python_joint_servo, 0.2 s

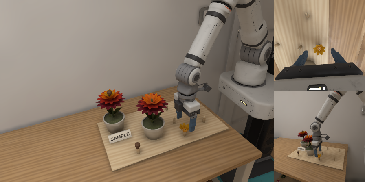R joints -21 30 113 0 37 14, 512 175 887, -1 0 -100, -12 99 0, 81. Torso joints 489. Camera 834 745 1449, -19 -83 -53, -96 27 -8
arm.servo_j([-0.369, 0.529, 1.974, 0.003, 0.646, 0.248])
arm.gripper.move(0.081)
torso.move(0.489)

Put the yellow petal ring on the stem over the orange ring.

arm.servo_j([-0.368, 0.534, 1.976, 0.003, 0.636, 0.244])
